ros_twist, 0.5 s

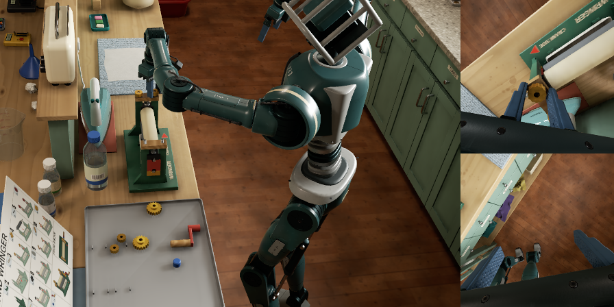R 356 -289 1193, 26 1 -96, 0 -100 -1, 110. L 572 110 1063, 0 1 -100, 12 99 1, 31. Base. Camera -415 1521 2286, 33 -68 -65, -86 -50 9

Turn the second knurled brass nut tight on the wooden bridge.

right_twist: {linear: {x: 0.000, y: 0.000, z: 0.000}, angular: {x: 0.00, y: 0.00, z: 0.00}}
right_gripper: {position: 0.110}
left_twist: {linear: {x: 0.000, y: 0.000, z: 0.000}, angular: {x: -0.02, y: -0.02, z: 2.21}}
left_gripper: {position: 0.031}
cmd_vel: {linear: {x: 0.000, y: 0.000}, angular: {z: 0.000}}
